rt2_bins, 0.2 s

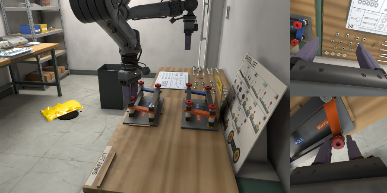R 72 -140 898, 1 0 -100, -35 -94 0, 39. L 292 262 1049, 0 0 -100, 0 100 0, 94. Base. Camera 298 -998 1267, -17 91 -38, 98 19 -1

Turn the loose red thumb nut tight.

0 128 128 128 129 128 209 148 128 128 128 128 128 128 0 128 128 128
